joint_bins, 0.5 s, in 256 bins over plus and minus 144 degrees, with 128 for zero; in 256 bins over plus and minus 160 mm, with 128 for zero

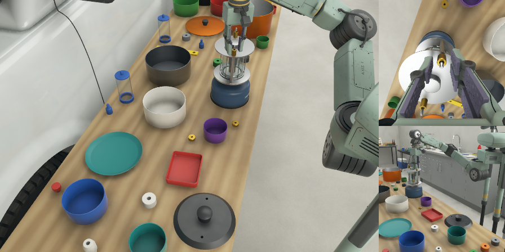R joints 60 111 -69 88 -69 111 -114, 708 -107 265, 0 0 -100, 51 86 0, 29. Torso joints 614. Base. Camera 108 636 847, 52 -47 -71, -67 -74 -1

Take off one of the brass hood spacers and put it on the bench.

128 128 128 129 128 128 128 61 128 128 128 128
